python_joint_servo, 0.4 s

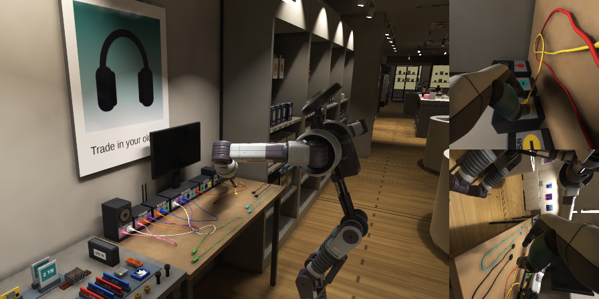R joints 98 104 -101 129 149 -47 -151, 414 -341 139, 61 44 -66, -50 86 11, 16, tips 21 33 153, 23 84 155, 9 54 92. L joints 110 20 -121 93 -15 -29 56, 826 -130 59, 82 -5 -57, -4 99 -15, 3, tips 20 -39 153, 25 -69 154, 9 -56 78. Torso joints 488. Base. Camera -318 1760 835, 49 -84 -24, -86 -50 1
right.servo_j([1.703, 1.818, -1.767, 2.243, 2.595, -0.818, -2.641])
right.gripper.move(0.016)
right.move_thumb(0.021, 0.033, 0.153)
right.move_index(0.023, 0.084, 0.155)
right.move_middle(0.009, 0.054, 0.092)
left.servo_j([1.928, 0.357, -2.109, 1.619, -0.268, -0.500, 0.976])
left.gripper.move(0.003)
left.move_thumb(0.020, -0.039, 0.153)
left.move_index(0.025, -0.069, 0.154)
left.move_middle(0.009, -0.056, 0.078)
torso.move(0.488)
base.move(0.000, 0.000, 0.000)

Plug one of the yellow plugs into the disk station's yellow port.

right.servo_j([1.703, 1.811, -1.766, 2.236, 2.597, -0.820, -2.640])
right.move_thumb(0.021, 0.032, 0.153)
right.move_middle(0.009, 0.054, 0.093)
left.servo_j([1.922, 0.350, -2.103, 1.573, -0.304, -0.454, 1.003])
left.gripper.move(0.000)
left.move_thumb(0.026, -0.079, 0.137)
left.move_index(0.031, -0.035, 0.137)
